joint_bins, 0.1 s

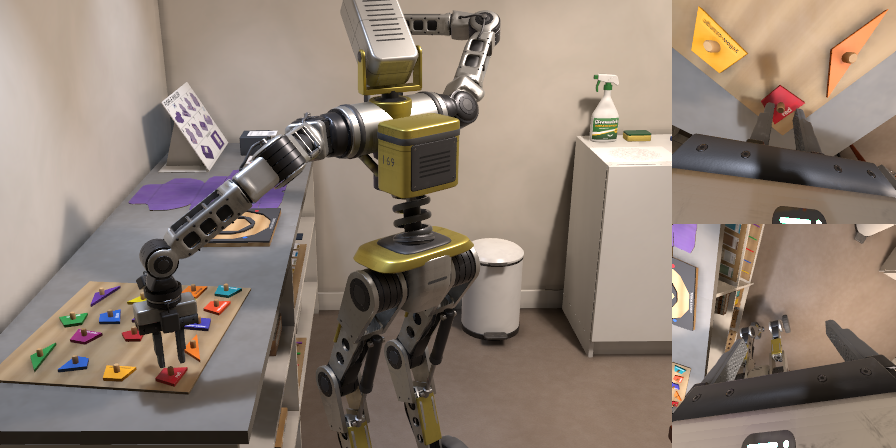R joints -30 133 49 103 -52 91 -138, 394 -249 355, 0 0 -100, 0 -100 0, 110. L joints 79 140 -122 68 -65 59 -91, -146 677 48, 0 0 -100, -17 -99 0, 28. Torso joints 416. Base. Camera -1405 1116 794, 78 -51 -35, -56 -83 -3

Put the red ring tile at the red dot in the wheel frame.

128 128 128 128 128 128 128 255 132 126 125 124 128 128 127 64 128 128 128 128
